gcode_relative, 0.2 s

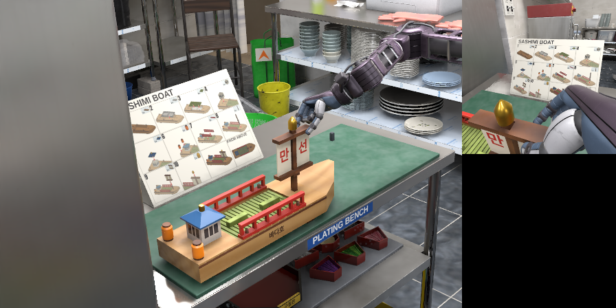R 538 66 1051, 23 63 -74, 94 -35 0, 15, tips 13 19 105, 13 55 106, 6 38 54, -9 35 48, -18 34 44. Base. Camera -49 1428 1673, 46 -78 -42, -88 -48 -7

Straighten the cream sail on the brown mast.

G91 G1 X0.0 Y0.0 Z0.0 A0.0 B0.0 C0.0 S35.7
M100 (thumb) -0.1 -13.7 0.1
M100 (index) 0.1 16.3 -0.9
M100 (middle) 0.0 -0.1 3.5
M100 (ring) 0.1 -1.2 3.3
M100 (little) -0.3 0.0 1.0
